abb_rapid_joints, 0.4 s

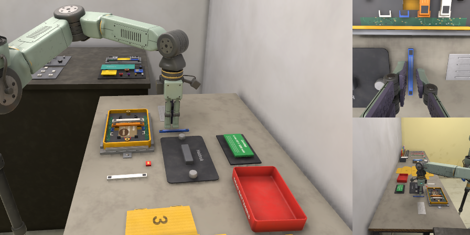R joints -71 105 89 111 76 86 -39, 673 118 40, 0 0 -100, 0 100 0, 16. Torso joints 614. Base. Camera 566 -630 459, 14 87 -47, 99 -14 3
MoveAbsJ [-71.2,104.8,89.0,110.7,76.1,85.7,-38.9], vmax, fine, tool0;
g_MoveTo 15.9;
Set_torso [613.9];
Set_base [0.0,0.0,0.0];

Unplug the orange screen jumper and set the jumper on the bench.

MoveAbsJ [-86.8,106.3,80.6,126.8,71.6,87.5,-40.8], vmax, fine, tool0;
